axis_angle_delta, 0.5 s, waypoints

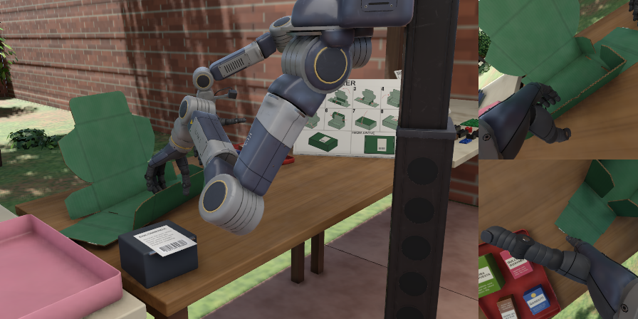R 520 -364 867, -8 -71 -70, 7 70 -71, 96, tips 123 4 33, 26 143 98, 4 153 102, -17 142 101, -38 122 87. L 470 74 857, -4 -5 -100, -98 18 4, 61, tips 15 -9 125, 21 -85 125, 4 -85 125, -12 -86 121, -27 -88 109. Base. Camera -80 1062 1255, 34 -90 -28, -94 -34 -3

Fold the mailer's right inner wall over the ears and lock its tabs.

right position: -0.1 -0.1 0.0; rotation: -0.97 0.19 0.14 1.6; thumb: 0.1 0.0 0.0; index: 0.0 0.0 0.0; middle: 0.0 0.0 0.0; ring: 0.0 0.0 0.0; little: 0.0 0.1 0.0
left position: 0.1 -0.1 -0.7; rotation: -0.02 0.00 1.00 0.5; gripper: 6.1; thumb: 0.0 0.0 0.0; index: 0.0 0.0 0.0; middle: 0.0 0.0 0.1; ring: 0.0 0.0 0.0
base: 0.0 0.0 0.0
